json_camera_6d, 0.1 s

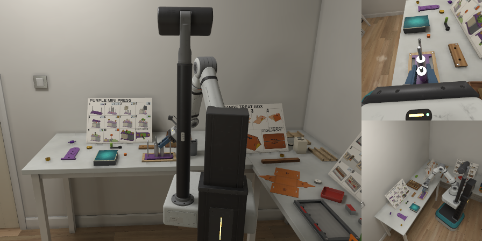R -113 139 1653, -77 63 14, -7 -30 95, 23. Base. Camera 711, 1 -95 -30
{"arm": {"position": [-0.113, 0.139, 1.653], "rotation": [-0.638, -0.718, -0.279, -0.074, -0.303, 0.950], "gripper": 0.023}, "base": [0.000, 0.000, 0.000]}

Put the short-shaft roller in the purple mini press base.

{"arm": {"position": [-0.113, 0.139, 1.654], "rotation": [-0.638, -0.717, -0.281, -0.075, -0.305, 0.949], "gripper": 0.037}, "base": [0.000, 0.000, 0.000]}
